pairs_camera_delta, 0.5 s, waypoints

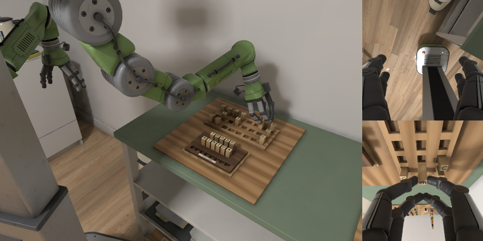R 313 -7 971, 39 88 26, 62 -47 63, 12, tips 19 -14 146, 18 14 146, -18 6 147, -18 -5 147. L -453 -137 1013, 1 81 58, 97 13 -20, 126, tips 18 74 147, 18 -74 147, -18 -74 147, -18 74 147. Base. Camera 665, -2 -81 -58

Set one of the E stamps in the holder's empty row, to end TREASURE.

R: position x=-122 y=+61 z=-120 rotation rx=-0.2 ry=+0.2 rz=+0.3 grip=-12 thumb thumb_x=+0 thumb_y=+5 thumb_z=-2 index index_x=+0 index_y=-7 index_z=-3 middle middle_x=+0 middle_y=-9 middle_z=-4 ring ring_x=+0 ring_y=+10 ring_z=-4 | L: position x=+0 y=+0 z=+0 rotation rx=+0.1 ry=+0.0 rz=-0.1 | base forward=+0 left=+0 turn_left=+0.0
